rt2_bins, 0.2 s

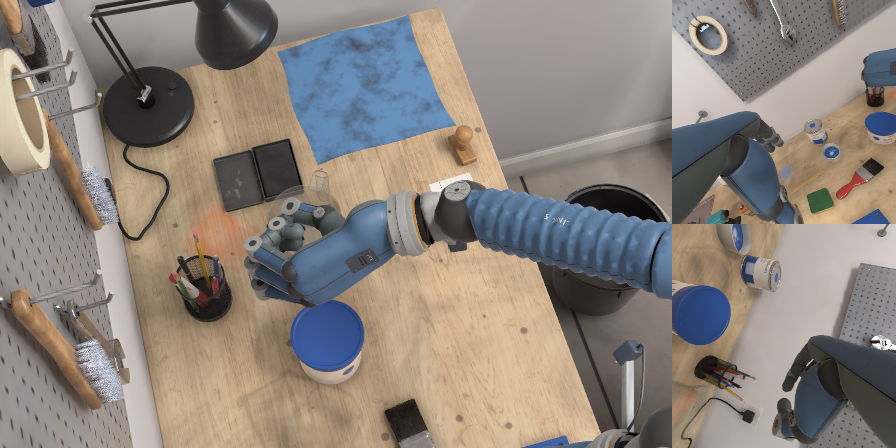R 970 -473 294, 60 -73 -34, 76 65 -6, 5, tips 30 53 176, 33 97 179, 10 70 119, -18 65 107. L 772 11 383, 0 0 -100, -100 0 0, 154, tips 26 17 196, 37 -167 199, 7 -168 200, -22 -169 194. Camera 977 220 1713, -7 -43 -90, -97 25 -4

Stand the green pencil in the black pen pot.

0 127 128 127 128 128 128 248 128 128 128 128 128 128 128 128 128 128 128 128 129 128 128 128 128 128 0 128 128 128 128 128 128 128 128 128 128 128 128
